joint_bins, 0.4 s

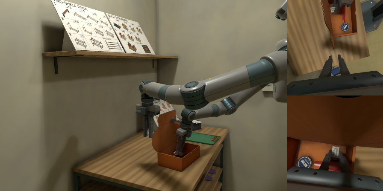R joints 45 6 -67 76 28 -86 69, 642 11 855, 25 -5 -97, -17 -99 0, 29. L joints 67 31 -67 70 68 -93 -65, 728 274 1029, 0 0 -100, -99 17 0, 24. Torso joints 903. Base. Camera 188 1375 1412, 45 -88 -13, -89 -45 -2

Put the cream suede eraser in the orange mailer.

127 127 128 125 127 131 127 45 128 128 128 127 128 128 128 48 128 128 128 128
